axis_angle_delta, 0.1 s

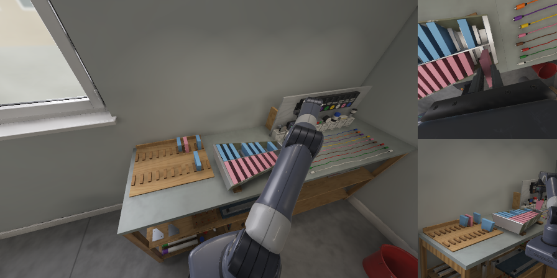R 485 -504 224, 1 0 -100, 2 -100 0, 18. Base. Camera 23 129 760, 73 -20 -65, -26 -97 0

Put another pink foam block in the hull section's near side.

position: 0.0 -0.1 0.0; rotation: 0.09 0.09 -0.99 0.5; gripper: 1.6
base: 0.0 0.0 0.0
